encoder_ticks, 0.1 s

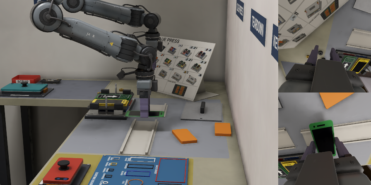R joints -29 15 -20 104 -10 -71 32, 208 -183 71, 1 0 -100, 3 -100 0, 66. L joints -38 -7 15 119 -23 -80 7, 192 283 143, 0 0 -100, -1 -100 0, 42. Torso joints 765. Base. Camera 380 -1779 556, -12 96 -25, 99 12 -1
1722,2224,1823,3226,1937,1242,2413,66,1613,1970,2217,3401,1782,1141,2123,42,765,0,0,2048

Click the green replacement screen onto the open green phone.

1731,2262,1700,3272,2028,1198,2455,56,1613,1970,2217,3401,1782,1141,2124,42,765,0,0,2048
